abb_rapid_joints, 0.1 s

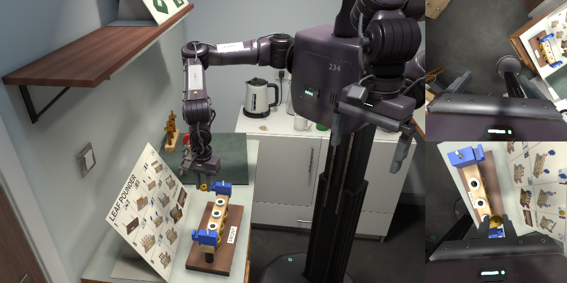R joints 90 41 -107 99 -74 -3 -63, 469 -186 213, -1 0 -100, 50 -87 0, 28. L joints -11 146 29 101 -83 55 126, 432 300 574, 0 0 -100, 0 -100 0, 110. Torso joints 945. Base. Camera 975 542 930, -52 -68 -52, -78 62 -4
T_ROB_R: MoveAbsJ [89.9,41.4,-106.5,99.2,-73.9,-2.7,-62.6], vmax, fine, tool0;
T_ROB_R: g_MoveTo 28.2;
T_ROB_L: MoveAbsJ [-11.3,146.2,28.8,101.3,-82.8,54.7,126.1], vmax, fine, tool0;
T_ROB_L: g_MoveTo 110.0;
Set_torso [945.2];
Set_base [0.0,0.0,0.0];

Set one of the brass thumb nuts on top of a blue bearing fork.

T_ROB_R: MoveAbsJ [94.2,31.7,-110.3,92.7,-71.5,2.3,-68.3], vmax, fine, tool0;
T_ROB_R: g_MoveTo 23.5;
T_ROB_L: MoveAbsJ [-11.1,146.6,28.6,100.9,-83.1,55.2,125.5], vmax, fine, tool0;
Set_torso [942.0];
Set_base [-0.1,0.0,0.0];
